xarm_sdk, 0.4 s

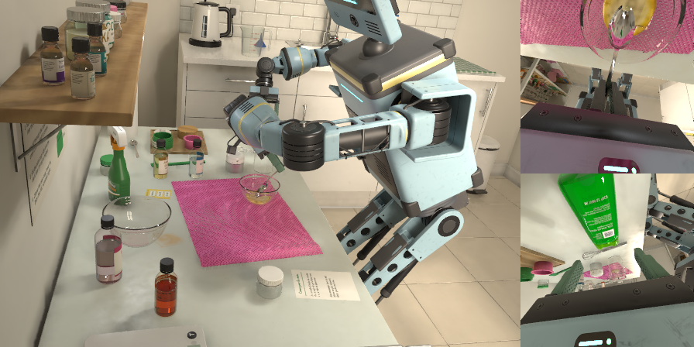R 312 -458 99, 11 64 -76, -98 18 1, 92. L 362 22 121, -63 7 -78, -11 -99 0, 9. Base. Camera 744 1284 714, -23 -88 -43, -97 20 10
right.set_servo_cartesian([311.5, -458.1, 99.3, 179.5, 40.1, -100.4])
right.set_gripper_position(714)
left.set_servo_cartesian([361.7, 21.9, 120.7, 179.8, 39.1, -6.4])
left.set_gripper_position(67)
base.move(0.0, 0.0, 0.0)

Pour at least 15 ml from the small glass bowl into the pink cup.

right.set_servo_cartesian([311.4, -458.3, 99.3, 179.5, 40.1, -100.4])
left.set_servo_cartesian([345.0, 15.9, 120.7, 179.9, 39.1, -6.4])
left.set_gripper_position(4)
base.move(0.0, -0.2, 0.0)
